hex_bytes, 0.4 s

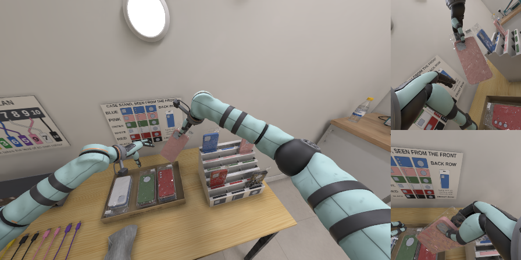R -64 342 463, -56 81 -15, 22 32 92, 6, tips 13 27 104, 19 46 105, 5 47 105. L -219 417 407, 21 92 34, -40 40 -83, 81, tips 12 11 103, 18 -89 104, 3 -89 105. Base. Head 6 32. Camera 674, 0 57 82, 100 0 0

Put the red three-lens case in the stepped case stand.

6BF7FA6806BB5765D8FFF80080080080080080080080080088F87FA1F6B087CABE000800800800800800800800800800800800800800800
